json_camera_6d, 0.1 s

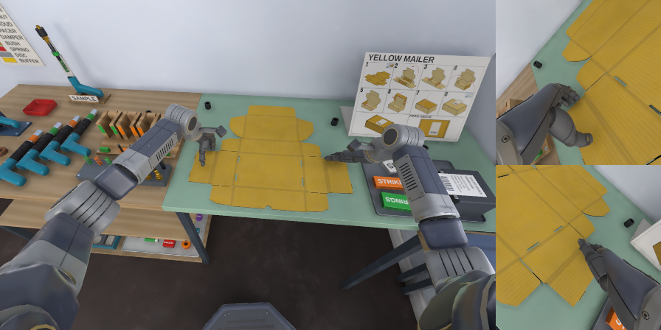R 314 45 750, -13 83 54, -19 -55 81, 28, tips 55 104 74, 26 141 101, 4 154 101, -17 145 97, -39 120 88. L -147 -37 816, -4 75 66, -21 64 -74, 75, tips 15 -2 124, 21 -92 125, 4 -92 125, -12 -93 122, -27 -93 108. Base. Camera 1399, 0 -62 -78
{"right": {"position": [0.314, 0.045, 0.750], "rotation": [-0.974, -0.002, -0.229, -0.189, -0.554, 0.811], "gripper": 0.028, "thumb": [0.055, 0.104, 0.074], "index": [0.026, 0.141, 0.101], "middle": [0.004, 0.154, 0.101], "ring": [-0.017, 0.145, 0.097], "little": [-0.039, 0.120, 0.088]}, "left": {"position": [-0.147, -0.037, 0.816], "rotation": [0.976, 0.172, -0.131, -0.212, 0.639, -0.740], "gripper": 0.075, "thumb": [0.015, -0.002, 0.124], "index": [0.021, -0.092, 0.125], "middle": [0.004, -0.092, 0.125], "ring": [-0.012, -0.093, 0.122], "little": [-0.027, -0.093, 0.108]}, "base": [0.000, 0.000, 0.000]}

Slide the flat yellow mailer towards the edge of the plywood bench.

{"right": {"position": [0.307, 0.065, 0.733], "rotation": [-0.973, -0.003, -0.230, -0.190, -0.552, 0.812], "gripper": 0.028, "thumb": [0.055, 0.104, 0.074], "index": [0.026, 0.143, 0.097], "middle": [0.005, 0.153, 0.102], "ring": [-0.017, 0.145, 0.097], "little": [-0.039, 0.122, 0.085]}, "left": {"position": [-0.155, -0.013, 0.798], "rotation": [0.976, 0.171, -0.132, -0.211, 0.631, -0.746], "gripper": 0.074, "thumb": [0.015, -0.002, 0.124], "index": [0.021, -0.092, 0.126], "middle": [0.004, -0.091, 0.125], "ring": [-0.012, -0.092, 0.122], "little": [-0.027, -0.094, 0.108]}, "base": [0.000, 0.000, 0.000]}
